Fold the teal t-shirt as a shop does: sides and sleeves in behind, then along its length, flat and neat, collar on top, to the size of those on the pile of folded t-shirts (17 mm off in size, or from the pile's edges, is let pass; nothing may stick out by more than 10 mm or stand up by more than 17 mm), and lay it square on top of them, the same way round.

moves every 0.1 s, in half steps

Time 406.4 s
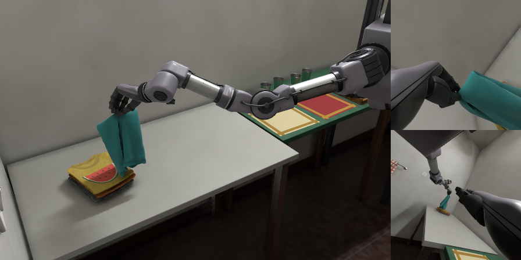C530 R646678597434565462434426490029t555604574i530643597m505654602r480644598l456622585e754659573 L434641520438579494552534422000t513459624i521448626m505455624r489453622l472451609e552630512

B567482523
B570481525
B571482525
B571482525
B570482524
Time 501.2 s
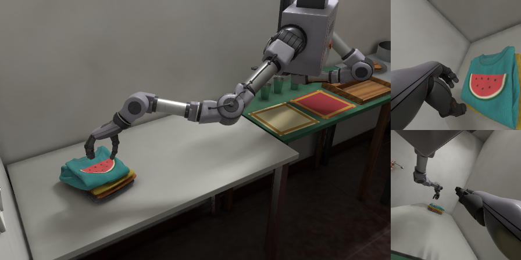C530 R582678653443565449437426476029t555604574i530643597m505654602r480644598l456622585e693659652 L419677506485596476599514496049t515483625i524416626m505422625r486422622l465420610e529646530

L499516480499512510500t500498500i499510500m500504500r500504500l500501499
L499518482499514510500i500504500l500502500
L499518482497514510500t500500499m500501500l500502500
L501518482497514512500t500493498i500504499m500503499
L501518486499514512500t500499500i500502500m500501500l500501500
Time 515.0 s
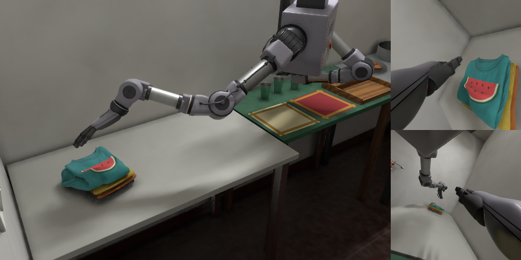C530 R582678653443565449437426476029t555604574i530643597m505654602r480644598l456622585e693659652 L420672514501597477599502511031t563401577i530360602m505350606r481362604l457383592e521646540

Lt493495498r499493493l499496495
L500504500t495497499
L502516498502502504500r500498498
L506526496504502506500r500500499
L508530495506502506500r500501500
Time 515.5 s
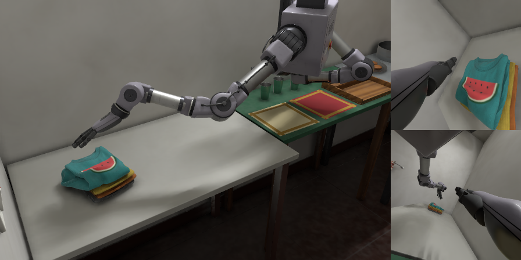C530 R582678653443565449437426476029t555604574i530643597m505654602r480644598l456622585e693659652 L420675514499598479599504510028t555396575i530360601m505347602r480355598l457382590e523648538

L508532495506504506500
L506534496509504507500
L506536494509504509500
L508538493509504509500
L508538495509504509500
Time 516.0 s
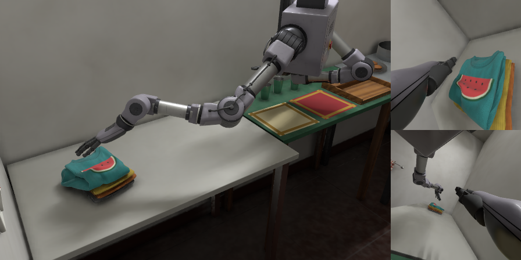C530 R582678653443565449437426476029t555604574i530643597m505654602r480644598l456622585e693659652 L422684513492599485599510507028t555396575i530360601m505347602r480356598l457382590e530649531

L506536496509504509500
L504538494509504509500
L504538494509506509500
L504536496509506509500
L504534496509504509500
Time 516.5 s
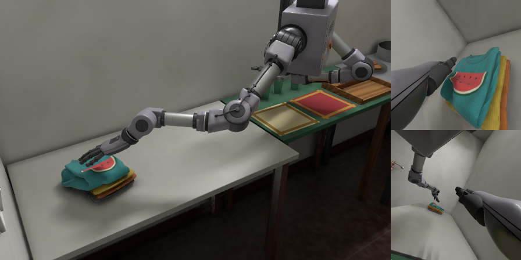C530 R582678653443565449437426476029t555604574i530643597m505654602r480644598l456622585e693659652 L423693512483598493598517504028t555396575i530360601m505347602r480356598l457381590e536651527

L502534498507502508500
L502532498504502504500
L500528500
L498528500
L498524500
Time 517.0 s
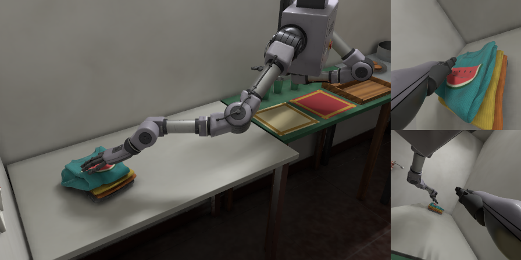C530 R582678653443565449437426476029t555604574i530643597m505654602r480644598l456622585e693659652 L423701512480598497598521503028t555396575i530360601m505347602r480356598l457381590e536653528

L498522498
L500520498
L500518498
L502514498
L502512496
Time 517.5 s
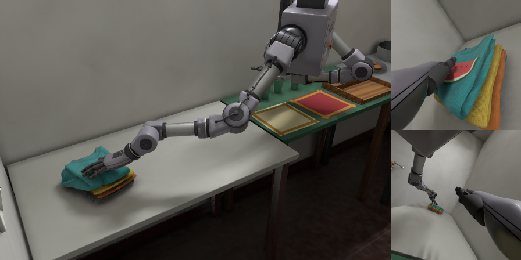C530 R582678653443565449437426476029t555604574i530643597m505654602r480644598l456622585e693659652 L423706511480598497598521503028t555396575i530360601m505347602r480356598l457381590e535655531

L502512496
L502510498
L502508498
L504504496
L504502496
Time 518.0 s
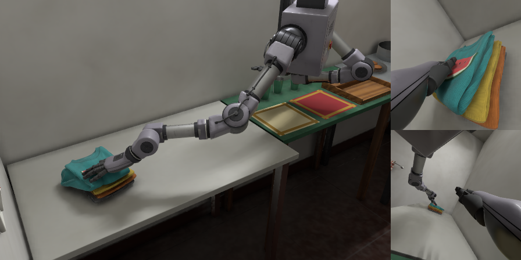C530 R582678653443565449437426476029t555604574i530643597m505654602r480644598l456622585e693659652 L423708511480598497598521503028t555396575i530360601m505347602r480356597l457381590e535655531

L506500494
L506500494
L506500494
L506502494
L508502493
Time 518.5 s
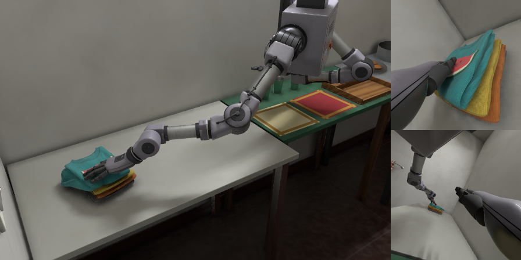C530 R582678653443565449437426476029t555604574i530643597m505654602r480644598l456622585e693659652 L425708509479598497598521503028t555396575i530360601m505346601r480356597l457381590e537655530

L507500491m500500501
L507500491
L507502491
L508502493m500500499
L507500491i500497496
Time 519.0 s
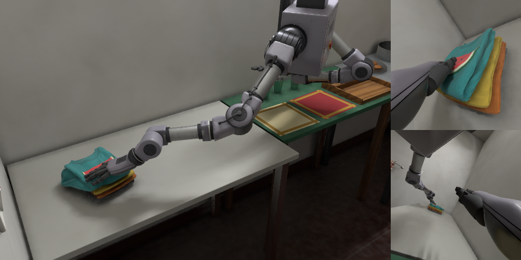C530 R582678653443565449437426476029t555604574i530643597m505654602r480644598l456622585e693659652 L426709507479598497598521503028t555396575i530360601m505346602r480356597l457381590e538654528

L507500491i501496495m500499498
L509502489m500499498
L509502491i500497496
L509502491i500499499m500499497
L509502491i500498498m500499497
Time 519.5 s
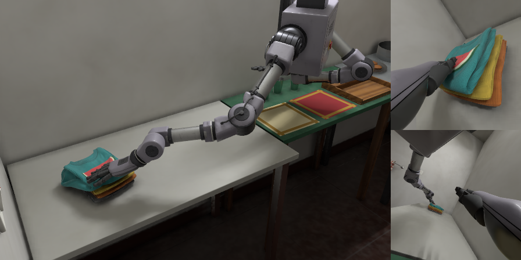C530 R582678653443565449437426476029t555604574i530643597m505654602r480644598l456622585e693659652 L428709505479598497598521503028t555396575i530358599m505348604r480356597l457381590e540653525

L509502491i500499499m500499496
L509500491i500499498m500498495
L509502491m500497493
L507502491m500499496
L507502491i500499499m500500501
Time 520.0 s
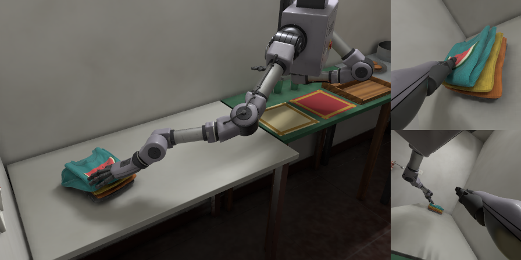C530 R582678653443565449437426476029t555604574i530643597m505654602r480644598l456622585e693659652 L431709503479598497598521503030t555396575i530358599m505345597r480356597l456381590e542652523

L507500491i500499498m500499501
L509500491i500499497
L508500493i500498496m500502504
L508502493i500499496
L508502493i500498496l499497497
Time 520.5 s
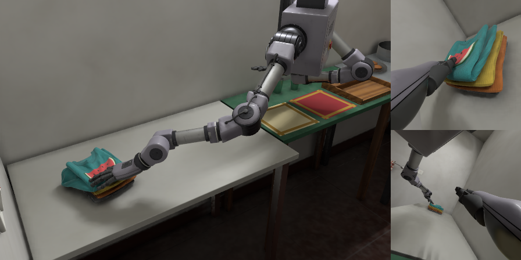C530 R582678653443565449437426476029t555604574i530643597m505654602r480644598l456622585e693659652 L432709501479598497598521503030t555396575i530357597m505345600r480356597l456381589e544650520

L508502493i500498494m500502502
L506502494i500498496
L506500496i500502503l500498497
L506500496m500501501
L504500496i500503505l500500499
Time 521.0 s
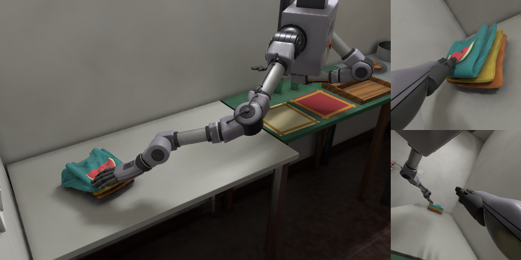C530 R582678653443565449437426476029t555604574i530643597m505654602r480644598l456622585e693659652 L434709500479598497598521503030t555396575i530357596m505346601r480356597l456378585e545649519

Li500501502
Li500499500m500501501
hold
hold
Lm500501501
Li500501501
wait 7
Lm500500501
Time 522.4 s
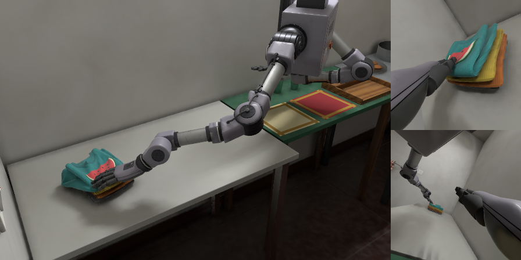C530 R582678653443565449437426476029t555604574i530643597m505654602r480644598l456622585e693659652 L434709499479598497598521503029t555396575i530357597m505347602r480356597l456378585e545649519

hold
hold
hold
L500490500
L500478500
